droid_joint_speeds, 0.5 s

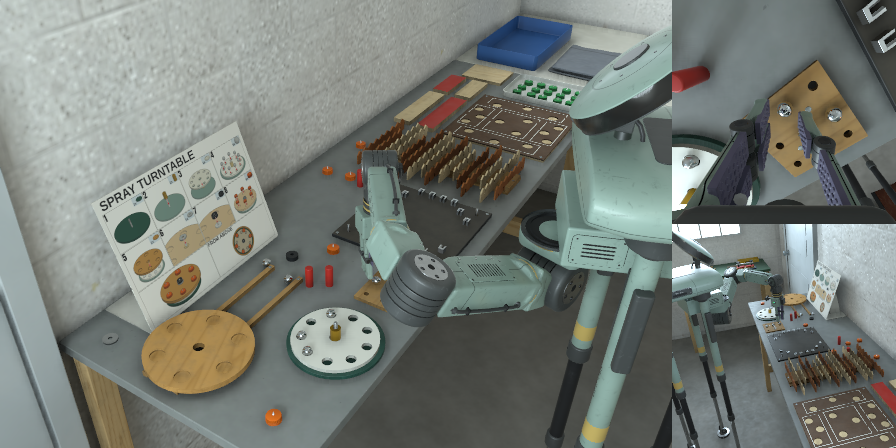R joints -53 110 75 127 -115 -90 -16, 572 -94 61, 0 0 -100, -87 -50 0, 28. Torso joints 605. Base. Camera 394 1103 992, 18 -81 -56, -98 -21 -1

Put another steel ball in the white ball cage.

[0.01, -0.03, 0.05, 0.03, 0.05, 0.03, -0.02, 0.77, 0.000, 0.000, 0.000, 0.000]
